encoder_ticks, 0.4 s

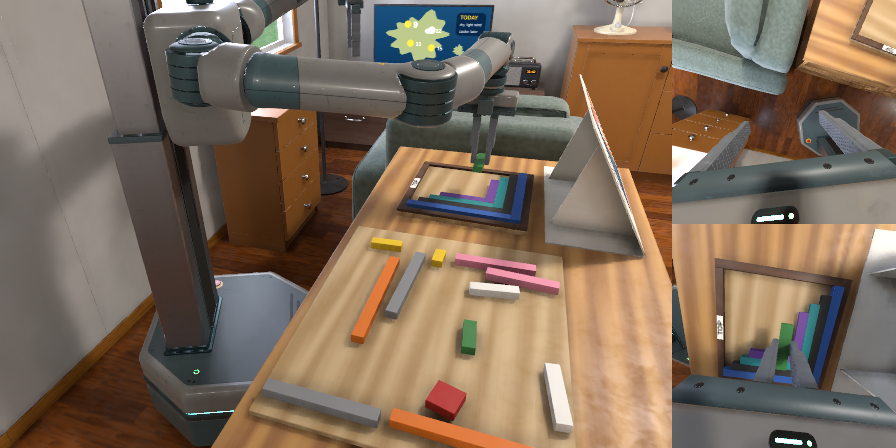R joints 86 22 -85 79 -94 93 -8, 697 -111 109, 0 0 -100, 90 -44 0, 21. L joints 106 68 -78 125 112 -108 62, 433 361 293, 0 0 -100, 0 -100 0, 128. Torso joints 582. Base. Camera 276 -1203 595, 5 86 -51, 100 -7 -3
3031,2303,1083,2945,975,3106,1962,21,3259,2818,1161,3475,3317,819,2751,128,582,0,0,2048

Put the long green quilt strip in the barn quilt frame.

2994,2299,1068,2930,949,3071,1947,18,3259,2818,1161,3474,3317,819,2751,128,582,0,0,2048
